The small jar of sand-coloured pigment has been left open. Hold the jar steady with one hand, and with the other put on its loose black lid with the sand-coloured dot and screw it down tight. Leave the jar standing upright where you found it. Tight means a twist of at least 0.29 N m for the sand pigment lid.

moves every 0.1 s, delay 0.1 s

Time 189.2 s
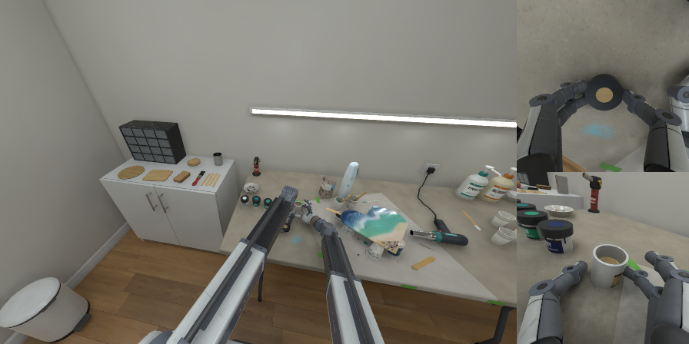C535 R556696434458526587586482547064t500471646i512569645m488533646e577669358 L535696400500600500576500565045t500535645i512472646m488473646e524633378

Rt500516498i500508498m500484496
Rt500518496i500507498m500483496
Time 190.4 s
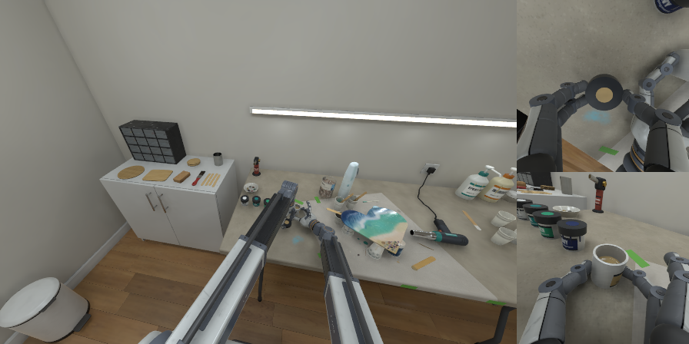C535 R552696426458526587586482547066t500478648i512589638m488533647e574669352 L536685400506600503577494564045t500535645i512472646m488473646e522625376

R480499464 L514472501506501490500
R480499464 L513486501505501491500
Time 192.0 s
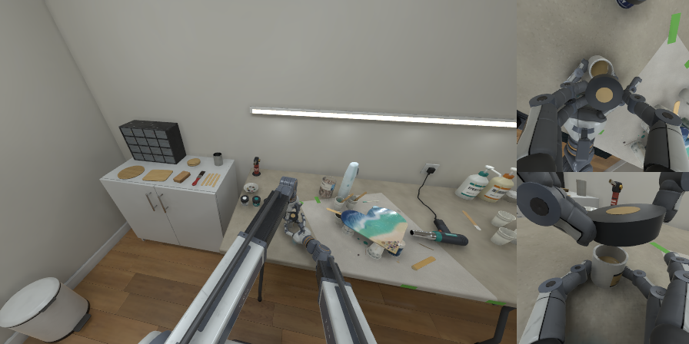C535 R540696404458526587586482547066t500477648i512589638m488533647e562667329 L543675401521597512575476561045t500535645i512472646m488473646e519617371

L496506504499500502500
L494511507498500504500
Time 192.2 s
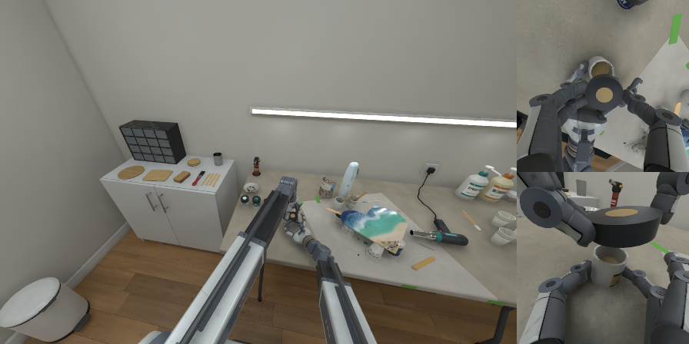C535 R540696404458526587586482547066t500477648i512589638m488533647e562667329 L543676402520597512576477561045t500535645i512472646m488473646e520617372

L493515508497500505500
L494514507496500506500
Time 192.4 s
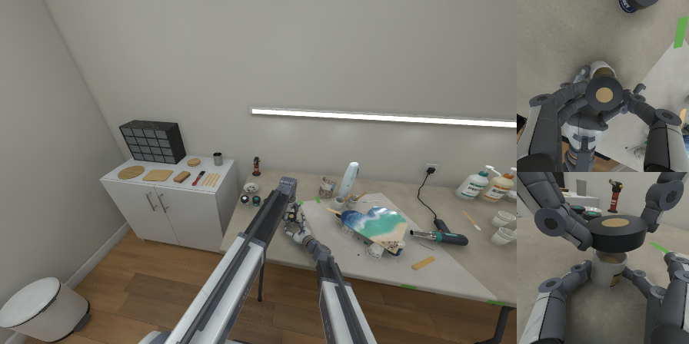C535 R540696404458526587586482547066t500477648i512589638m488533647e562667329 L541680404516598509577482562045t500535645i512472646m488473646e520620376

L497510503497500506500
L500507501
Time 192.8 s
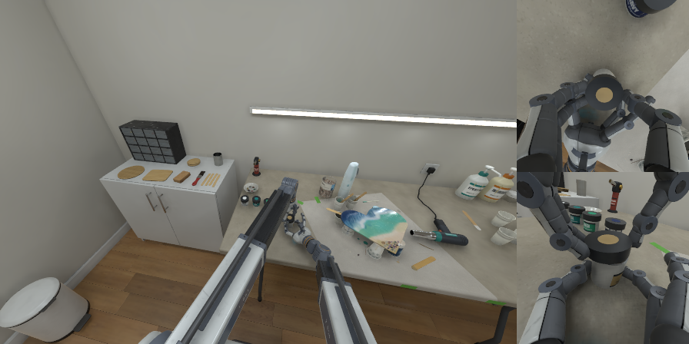C535 R540696404458526587586482547066t500478648i512589638m488533647e562667329 L540684406511599507577488562045t500535645i512472646m488473646e523623379

L503500501
L503499501
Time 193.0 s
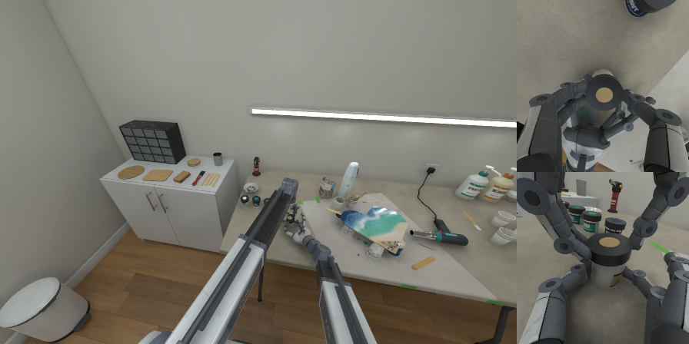C535 R540696404458526587586482547066t500478648i512589638m488533647e562667329 L541685406511599507577488562045t500535645i512472646m488473646e523624379

L503499501
L502500500
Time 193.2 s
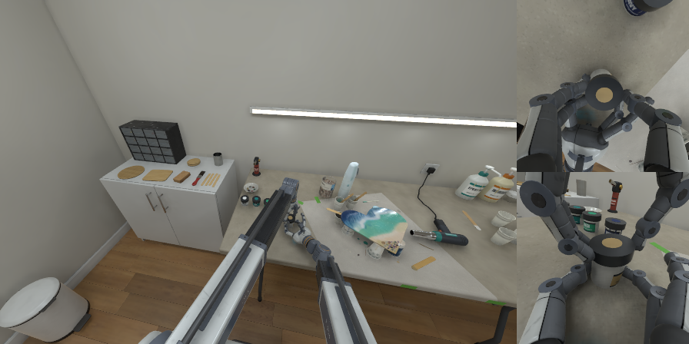C535 R540696404458526587586482547066t500478648i512589638m488533647e562667329 L541685406511599507577488562045t500535645i512472646m488473646e524624380

hold
L500501500499500501500
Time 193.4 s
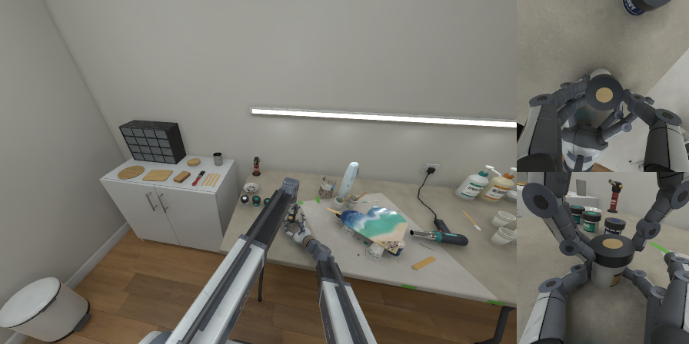C535 R540696404458526587586482547066t500478648i512589638m488533647e562667329 L542685406510599506577488562045t500535645i512472646m488473646e524624380

L500501500499500502500
L500501500498500504500
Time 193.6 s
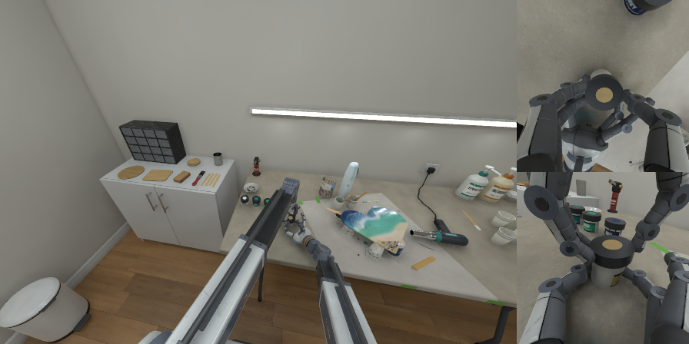C535 R540696404458526587586482547066t500478648i512589638m488533647e562667329 L542685406509599505577489562045t500535645i512472646m488473646e525624380

L500500499497500505500
L501500500496500506500
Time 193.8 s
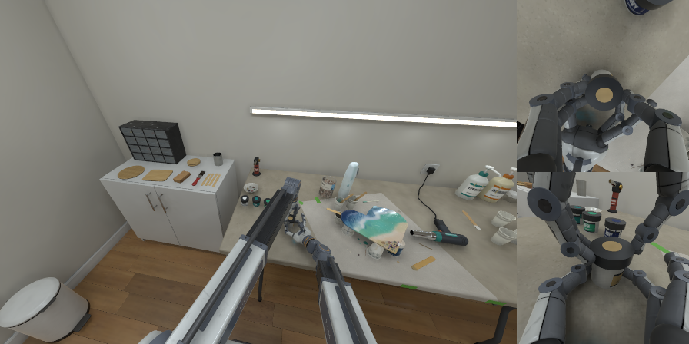C535 R540696404458526587586482547066t500478648i512589638m488533647e562667329 L542686406505600503578494563045t500535645i512472646m488473646e527624382

L501500500497500505500
L500499499498500503500
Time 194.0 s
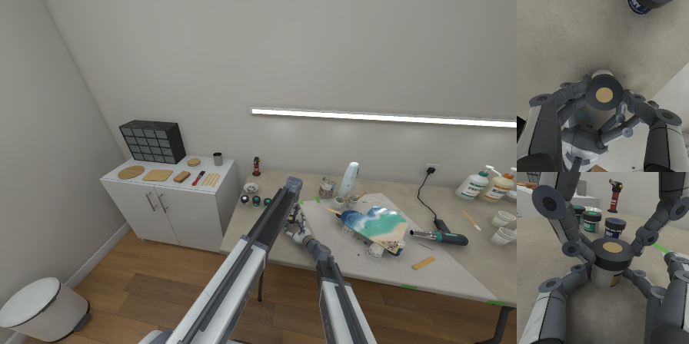C535 R540696404458526587586482547066t500478648i512589638m488533647e562667329 L542686406502600501578498563045t500535645i512472646m488473646e528625383

hold
hold
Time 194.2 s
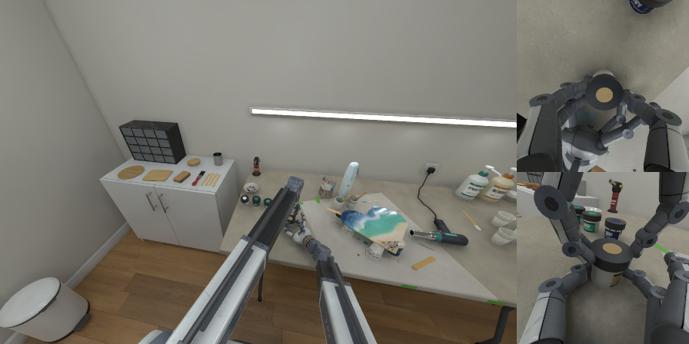C535 R540696404458526587586482547066t500478648i512589638m488533647e562667329 L542686406500600500578500563045t500535645i512472646m488473646e530625384

hold
hold
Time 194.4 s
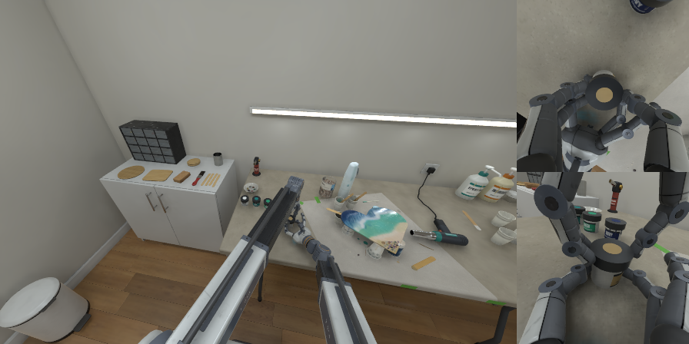C535 R540696404458526587586482547066t500478648i512589638m488533647e562667329 L542686406500600500578500563045t500535645i512472646m488473646e530625384

L500498500500502500500
L499501500500514500500
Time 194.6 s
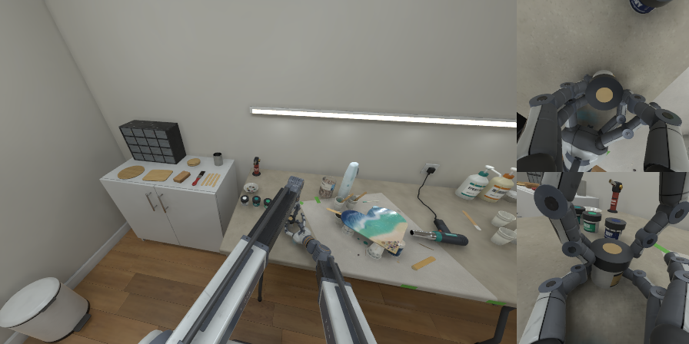C535 R540696404458526587586482547066t500478648i512589638m488533647e562667329 L542686406500600500578500562045t500535645i512472646m488473646e530625384

L499504500500528500500
L499506500500541500500
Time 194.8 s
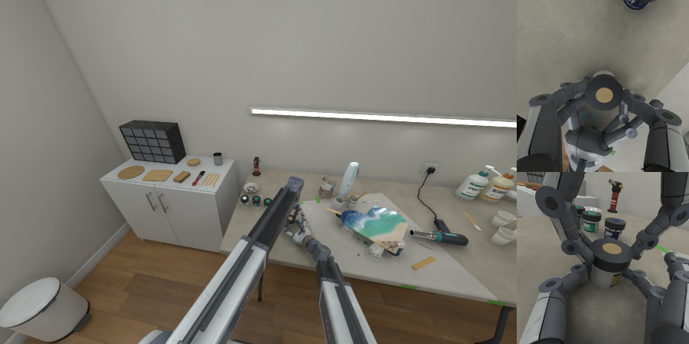C535 R540696404458526587586482547066t500478648i512589638m488533647e562667329 L542687406500600500589500546045t500535645i512472646m488473646e530625384

L499507500500549500500
L499507501500553500500
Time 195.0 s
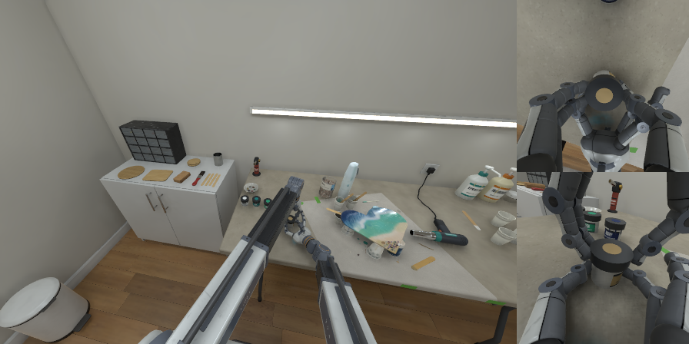C535 R540696405458526587586481547066t500478648i512589638m488533647e562667329 L542687407500600500598500522045t500535645i512472646m488473646e530625385

L499506501500554500500
L500506501500554500500
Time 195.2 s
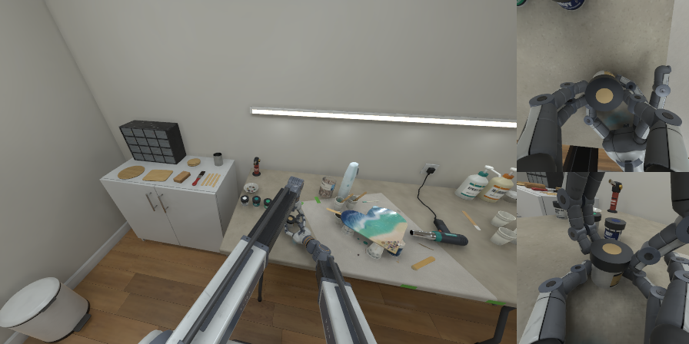C535 R540696405458526587586481547066t500478648i512589638m488533647e562668330 L541687407500600500599500484045t500535645i512472646m488473646e530626385

L500506501500554500500
L500506501500554500500
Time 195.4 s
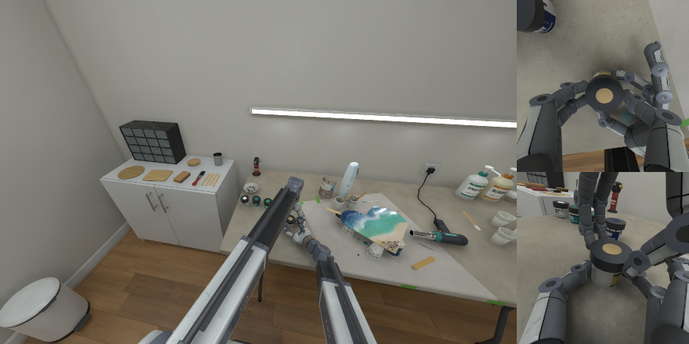C535 R540696405458526587586481547066t500478648i512589638m488533647e562668330 L541687407500600500585500447045t500535645i512472646m488473646e530626385

L501505501500554500500
L501505501500554501500
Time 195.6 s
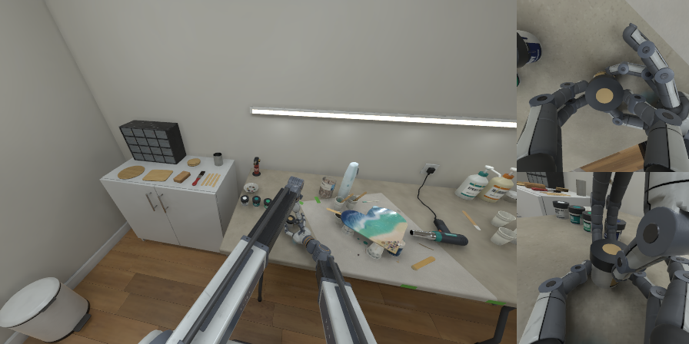C535 R540696405458526587586481547066t500478648i512589638m488533647e562667330 L542687408500600501550501414045t500535645i512472646m488473646e530626385

L501506501500554501500
L501506501499554500500
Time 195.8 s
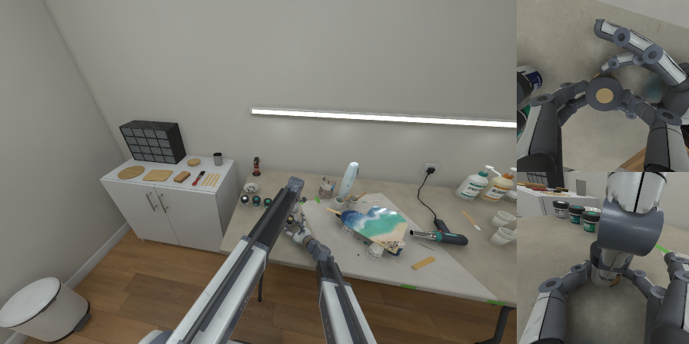C535 R540696405458526587586481547066t500478648i512589638m488533647e562667330 L542687408499600501523501403045t500535645i512472646m488473646e531626385

L501505500499554500500
L501505500500554500500
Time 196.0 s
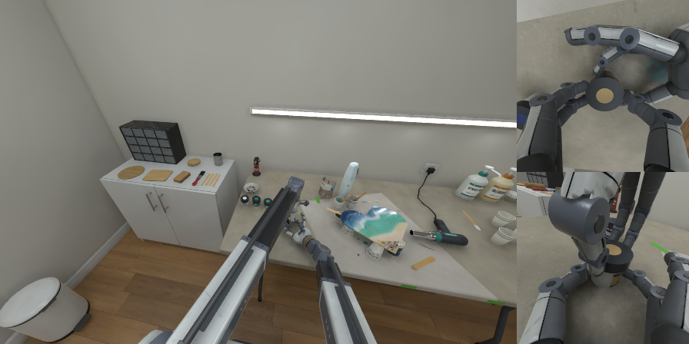C535 R540696405458526587586481547066t500478648i512589638m488533647e562667330 L542687408500600500485500401045t500535645i512473646m488473646e531626386

L502505500500554500500t500474493i500519495m500518496
L502505499500554501500
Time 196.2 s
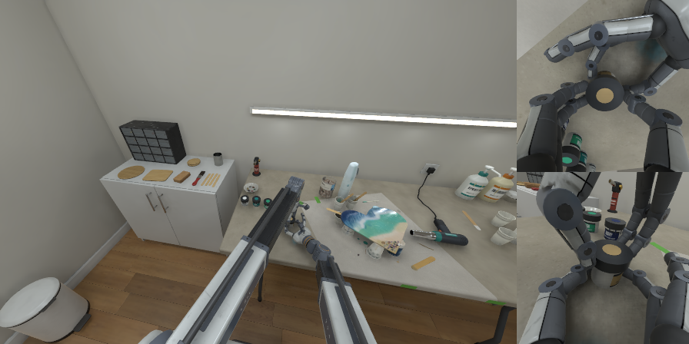C535 R540696405458526587586481547066t500478648i512589638m488533647e562667330 L542687408500600501440500420045t500535645i512473646m488474646e531626385

L501505499500554501500
L501505499500554500500
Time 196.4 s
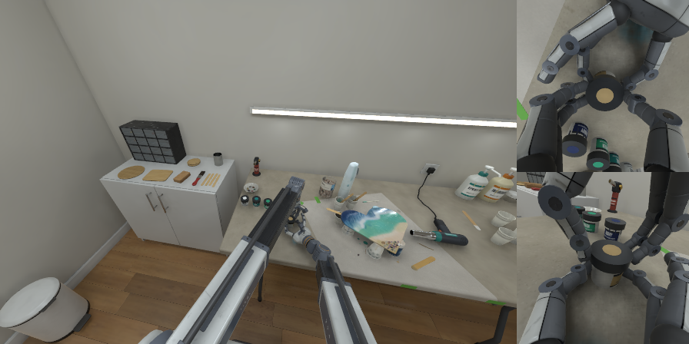C535 R540696405458526587586481547066t500478648i512589638m488533647e562667330 L543687408499600501414500449045t500535645i512473646m488473646e531626385

L501504499500554500500
L501504499500553500500
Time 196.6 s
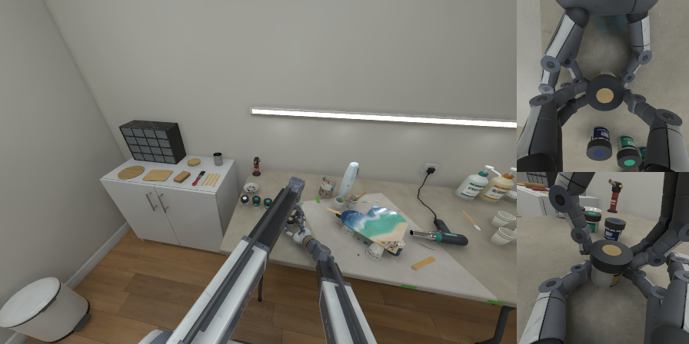C535 R540696405458526587586481547066t500478648i512589638m488533647e562667330 L543687407500600501401500485045t500535645i512473646m488473646e531626385

L500505498500549500500
L500505499500544500500
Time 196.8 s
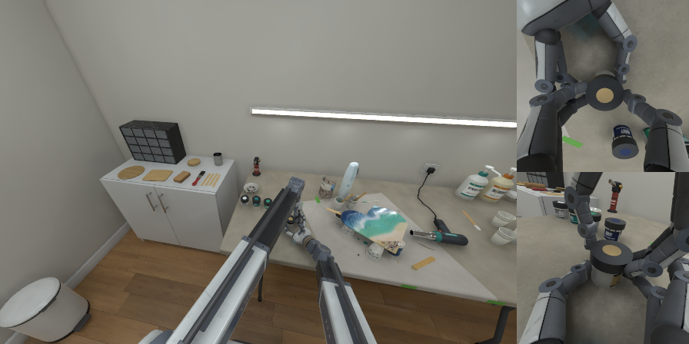C535 R540696405458526587586481547066t500478648i512589638m488533647e562667329 L543687407500600501401500513045t500535645i512473646m488473646e531626385

L500505499500534501500
L500505499500525501500
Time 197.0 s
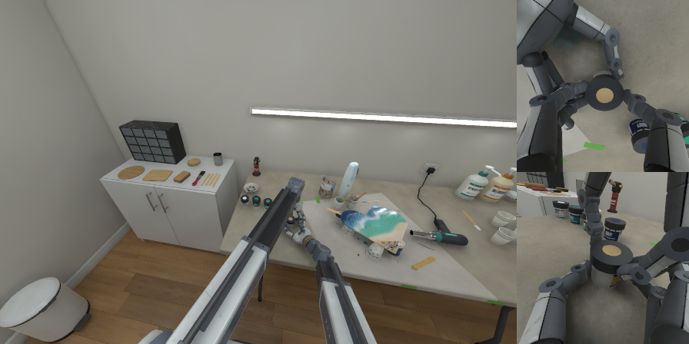C535 R540696405458526587586481547066t500478648i512589638m488533647e562667329 L543688407500600501411500546045t500535645i512473646m488473646e531626384

L500505499500522500500
L500505499500521500500
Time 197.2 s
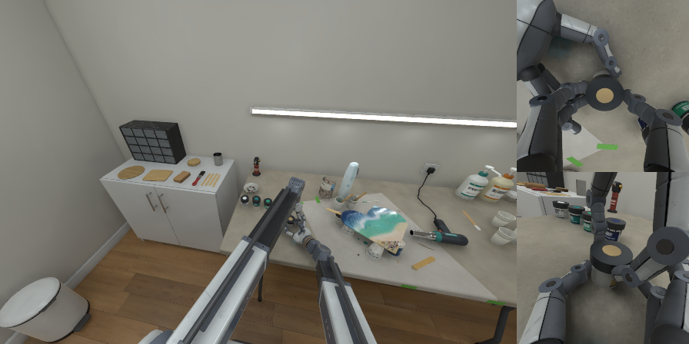C535 R540696405458526587586481547066t500478648i512589638m488533647e562667329 L543688407500600501419500559045t500535645i512473646m488473646e531626384

L500505499500521500500
L500505499500520501500
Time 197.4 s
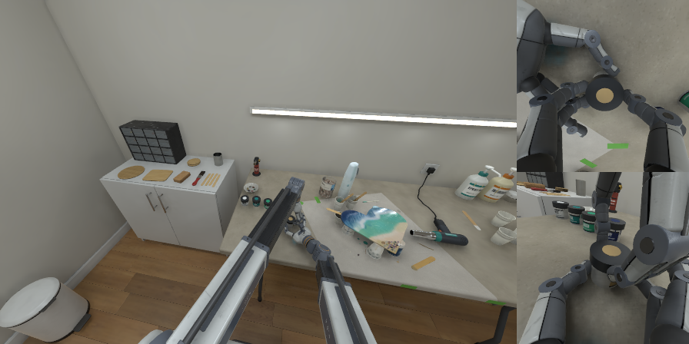C535 R540696405459526587586481547067t500477648i512589638m488533646e562667329 L543688407501600501426500567045t500535645i512473646m488474646e531626384

L500505499500516501500
L500506499500511500500
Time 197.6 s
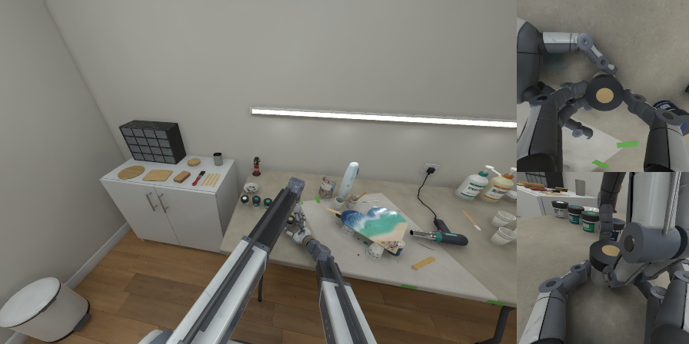C535 R540696405459526587587482546067t500477648i512589638m488532646e562667329 L543688407500600501435500576045t500535645i512472646m488474646e531626384

L499506499500508500500
R500499500500500500500 L500499500500497500500
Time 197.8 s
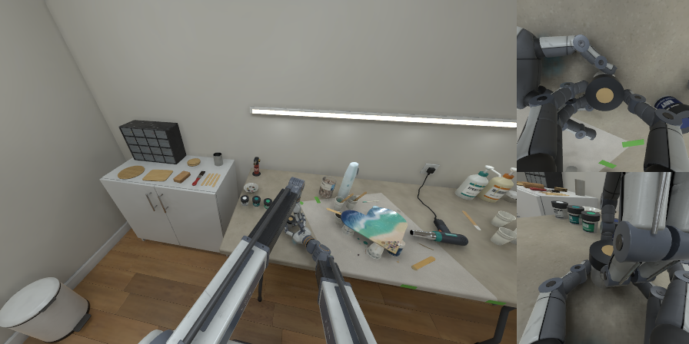C535 R540696405459526587587482546067t500477648i512589638m488532646e562667329 L543688407501600501440500580045t500535645i512472646m488474646e531626384

hold
L500500500
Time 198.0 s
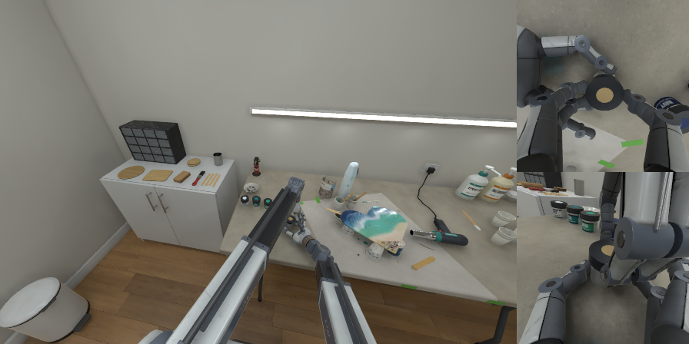C535 R540696405460526588587482545067t500477648i512589638m488532646e562667329 L543687407501600500437500577045t500535645i512472646m488473647e531626384

R499499499
hold
Lt500487497i500510498m500510498
L500499499t500501500i500501500m500501500
Lt500501500i500499500m500499500
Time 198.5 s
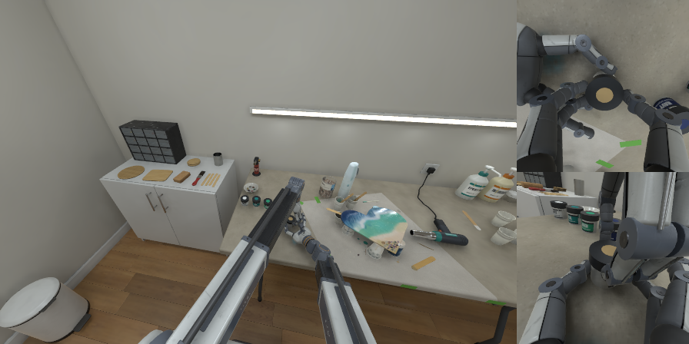C535 R540696405460526588587482546067t500477648i512589638m488532646e562667329 L543687407501600500437500577046t500535645i512472646m488473647e531626384

Lt500502500i500497500m500497500
L499494499t500502500i500496500m500496500
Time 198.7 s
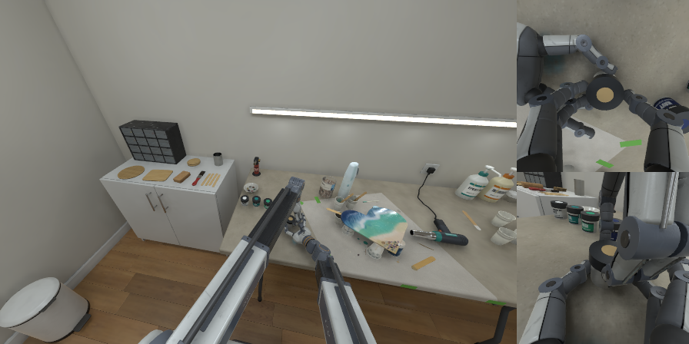C535 R540696405459526588587482546067t500477648i512589638m488532646e562667329 L543687407501600500437500577048t500538645i512471646m488472647e531626384

L499483499t500507500i500489500m500487500
R502499503 L497468496502500498500t500517500i500482500m500480500
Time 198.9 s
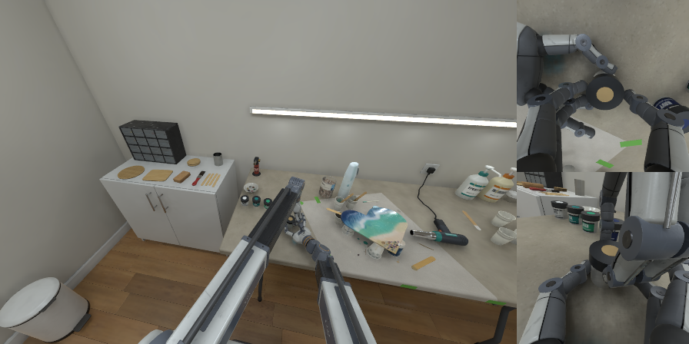C535 R540696404459526587587482546067t500477648i512589638m488532646e562667329 L543687407501600501437500578051t500538645i512469646m488471647e531625384

R506499510 L493456492505500496500t500519500i500476500m500475500
R511498520 L488451488508500493500t500525500i500473500m500475499
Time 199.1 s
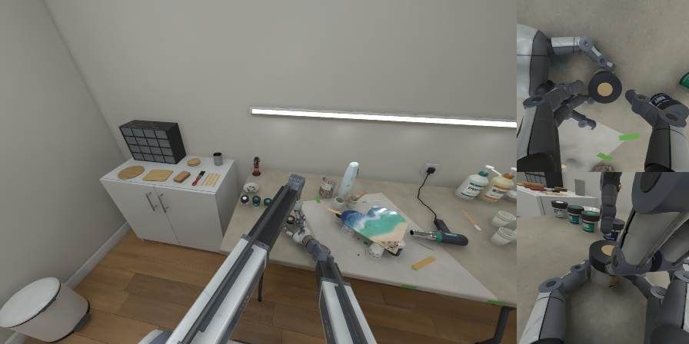C535 R540696405459526587587482546067t500477648i512589638m488532646e562667329 L542681406502600502437500578065t500544645i512462647m488462647e530620383

R516498529 L483452483510501490500t500521501i500473500m500472499
R518498533 L482459481511501489500i500483500
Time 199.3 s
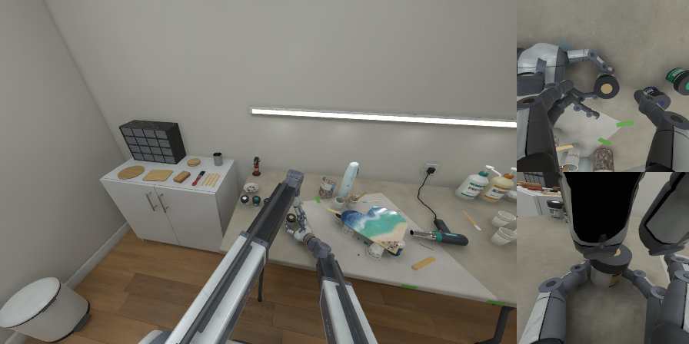C535 R543696411459526587587482546067t500477648i512589638m488532646e566668337 L539668403508599509437498578103t500562646i512442647m488443647e521608373

R519498534 L484470481510500489500i500490500m500485499
R520498535 L486480486509500491500t500505499i500496500
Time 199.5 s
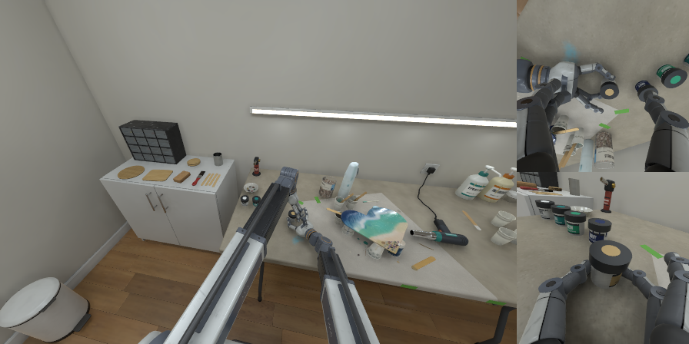C535 R546696416459526587587482546067t500477648i512589638m488532646e568668340 L537662400515598515437497578124t500571646i512430647m488430647e517605368

R519499535 L489486489507500494500t500503499m500499500
R517498530 L494491493504500496500m500501500
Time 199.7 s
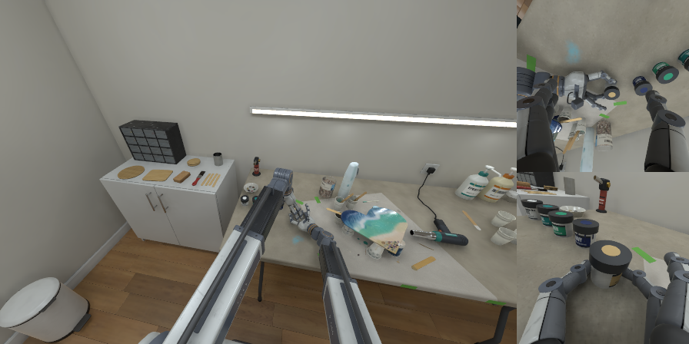C535 R551696424459526587587482547067t500477648i512589638m488532646e572669348 L534657397521595522437496578126t500573646i512427647m488425646e511603361

R513499523
R508499514 L499498499
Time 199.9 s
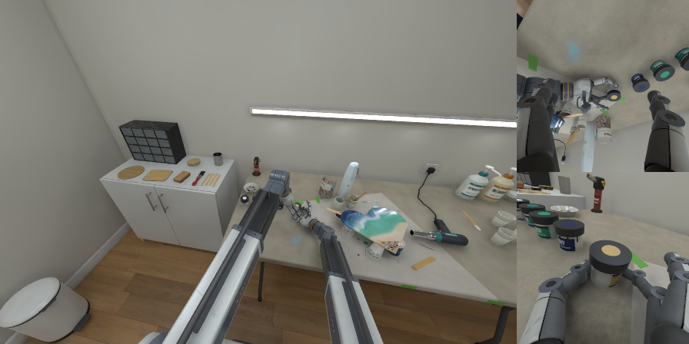C535 R554696431459526587587482547067t500477648i512589638m488532646e575669355 L532655396524594525437496577126t500575645i512426647m488425646e508602358

hold
R501498500
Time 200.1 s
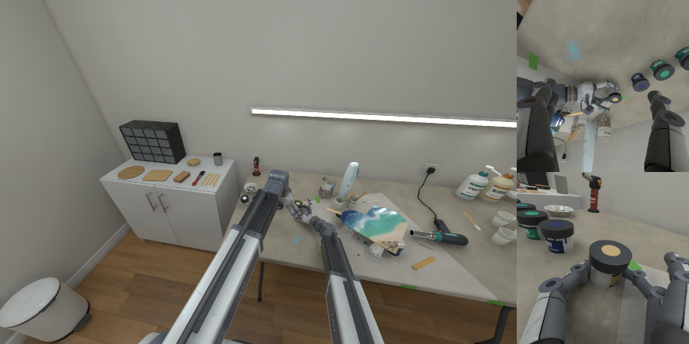C535 R556696435459526587587482546067t500477648i512589638m488532646e577669358 L532655396525594525437496577126t500576645i512426647m488426646e507602358

hold
hold
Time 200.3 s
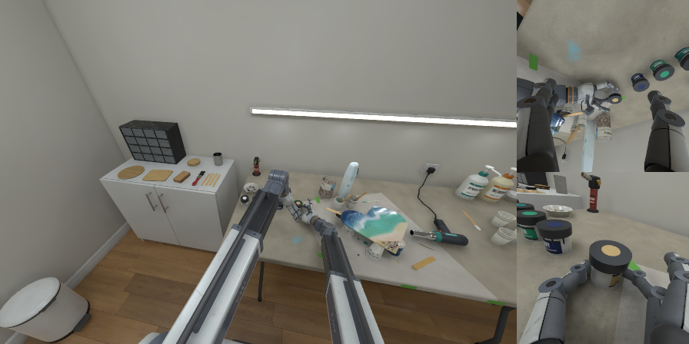C535 R557696435459526587587482546067t500477648i512589638m488532646e577669358 L532655396524594525437496577126t500576645i512426647m488426646e507602358

Rt500507498i500502499m500490498
R500499498t500499500i500499500m500499500
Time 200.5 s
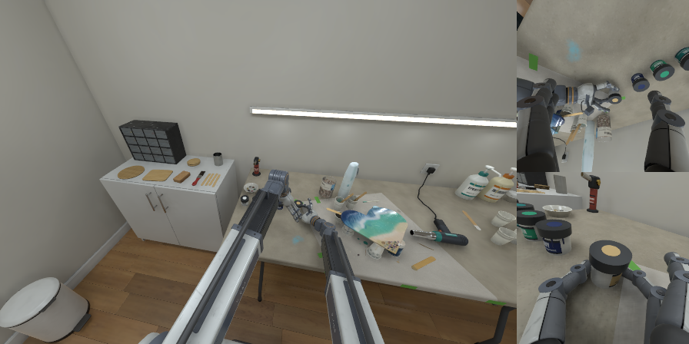C535 R557696435459526587587482546067t500477648i512589638m488532646e577669358 L532655396524594525437496577126t500576645i512426647m488426646e507602358

Rt500498500i500499500m500501500
Rt500497500i500499500m500503500
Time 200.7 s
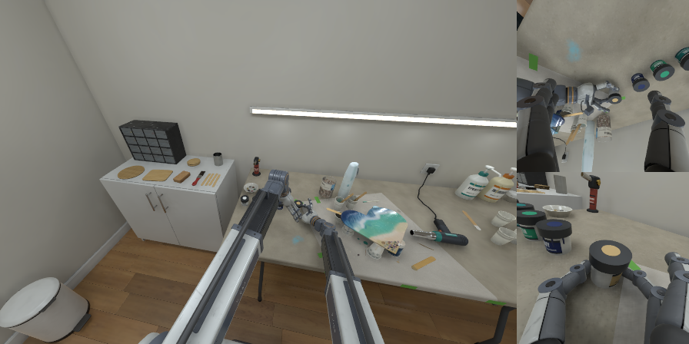C535 R557696434459526587587482546069t500476648i512589638m488533646e577669358 L532655396524594525437496577126t500576645i512426647m488426646e507602358

Rt500497500i500501500m500504500
R500498498t500490498i500497502m500509500
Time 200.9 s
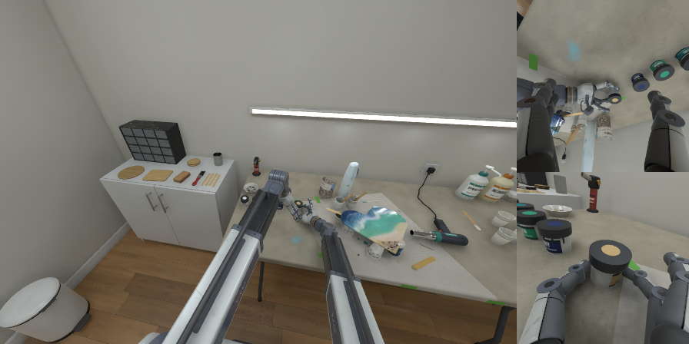C535 R557696434459526587587482546071t500474648i512589638m488535646e577670358 L532655396524594525437496577126t500576645i512426647m488426646e507602358

R503495491498500499500t500477497i500491505m500516500
R507491481496500498500t500467497i500488507m500521500
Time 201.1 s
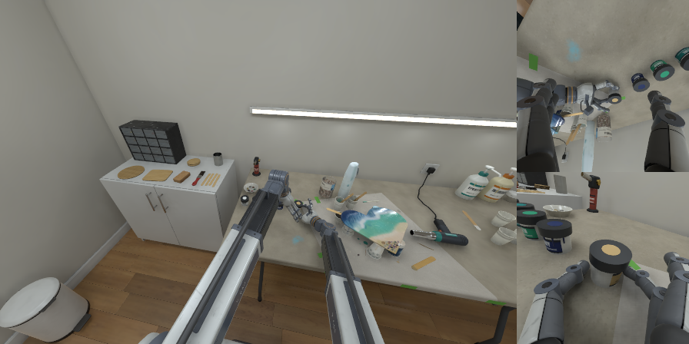C535 R557696433459527587587482546082t500465647i512586640m488542647e577669357 L532655396524594525437496577126t500576645i512426647m488426646e507602358

R510485470494500497500t500475498i500490506m500516500
R510479462492499496500t500486499i500493504
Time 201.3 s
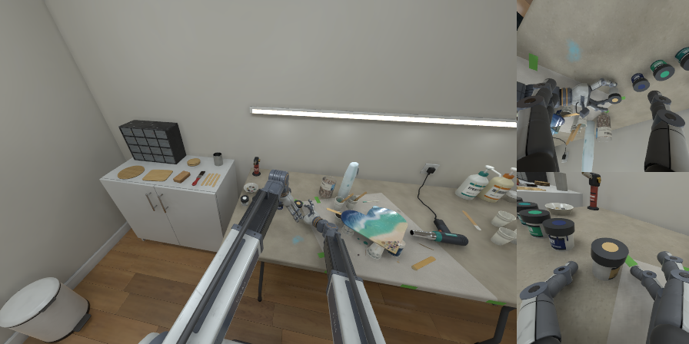C535 R559693427460532586586482547105t500445646i512579644m488555647e578664352 L532655396524594525437496577126t500576645i512426647m488426646e507602358

R509473459490499496500i500495503
R505470462491500496500i500497501
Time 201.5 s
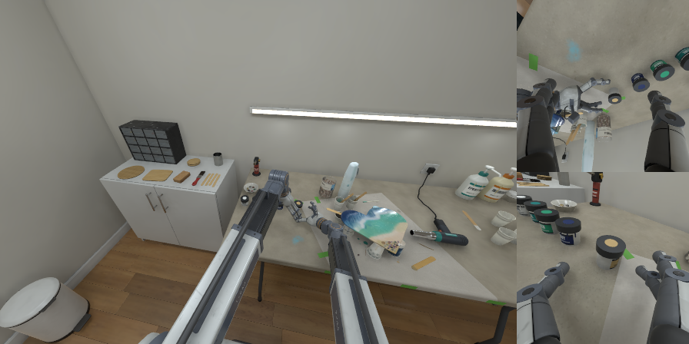C535 R561689421460537584586482549108t500441645i512577645m488557647e579660348 L532655396524594525437496577126t500576645i512426647m488426646e507602358

R502471469492500496500i500498501
R500474475494500497500
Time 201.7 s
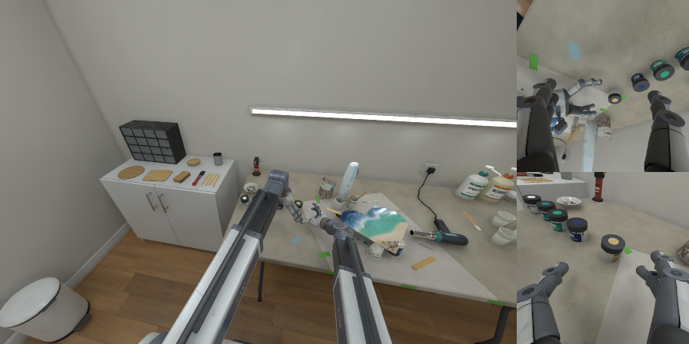C535 R562684413461543581585483550108t500441645i512575646m488557647e579651341 L532655396524594525437496577126t500576645i512426647m488426646e507602358

R499479482495500498500
R498485488497500498500
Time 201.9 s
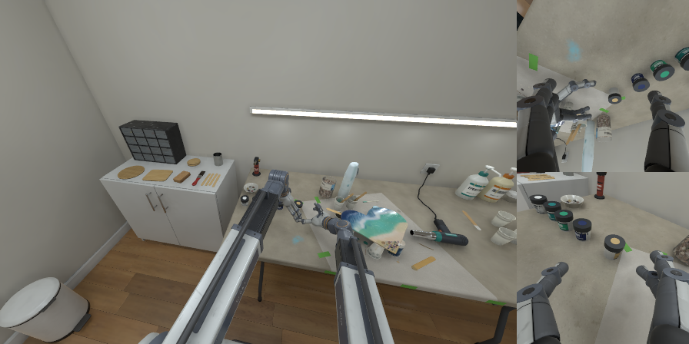C535 R562679408462548579585483550108t500440645i512574647m488557647e578644337 L532655396524594525437496577126t500576645i512426647m488426646e507602358

R498491494
hold
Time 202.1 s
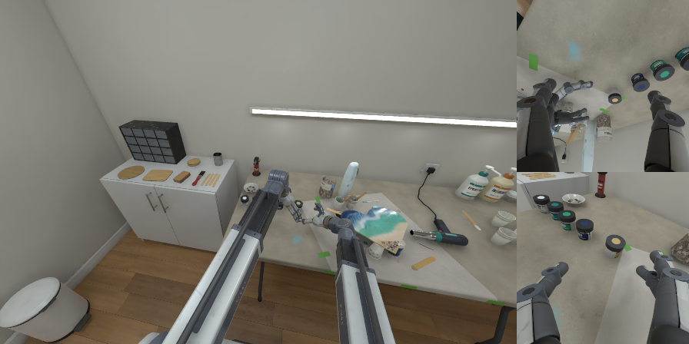C535 R562676406463550578585483550108t500440645i512574647m488557647e577640334 L532655396524594525437496577126t500576645i512426647m488426646e507602358

hold
Ri500498500
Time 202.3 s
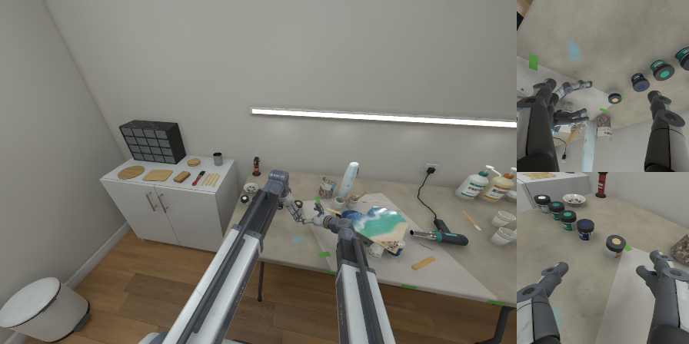C535 R562676406463550578585483551108t500440645i512574647m488557647e577640334 L532655396524594525437496577126t500576645i512426647m488426646e507602358

Ri500496500
Ri500494500
